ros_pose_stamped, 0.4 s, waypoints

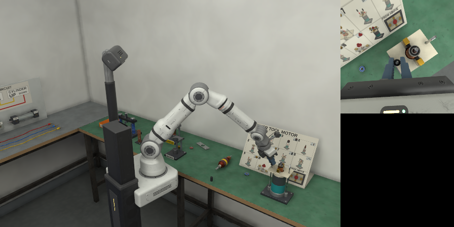R 543 -455 1001, 45 -16 -88, -33 -94 0, 14. Base. Camera -795 -1213 1899, 59 71 -38, 77 -64 -3
pose: {position: {x: 0.5425, y: -0.4550, z: 1.0008}, orientation: {x: 0.955, y: -0.162, z: 0.245, w: 0.043}}
gripper: {position: 0.0139}
base: {forward: 0.0000, left: 0.0000, turn_left: 0.000}

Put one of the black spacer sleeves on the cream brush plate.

pose: {position: {x: 0.5418, y: -0.4546, z: 0.9893}, orientation: {x: 0.955, y: -0.162, z: 0.245, w: 0.043}}
gripper: {position: 0.0000}
base: {forward: -0.0001, left: 0.0000, turn_left: 0.000}
